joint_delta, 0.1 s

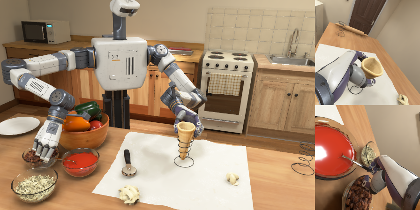R joints 88 59 -98 98 -133 74 -129, 604 -403 63, -10 -36 -93, 98 -19 -3, 3, tips 18 34 106, 18 60 108, 6 44 74, -10 40 66, -22 39 60. L joints 44 28 -49 105 -7 -72 133, 687 116 136, 75 -51 -43, -57 -82 0, 59, tips 15 -10 124, 24 -84 125, 6 -84 125, -10 -41 62, -22 -39 56. Torso joints 715. Base. Camera 1497 -317 609, -87 33 -37, 34 94 3

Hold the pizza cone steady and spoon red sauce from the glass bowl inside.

R490526528487573438483499t500500500i500499500m500500501r500500499l500500501 L500500500501500499500484t501494500i500504500m500502500r500500499l501499499
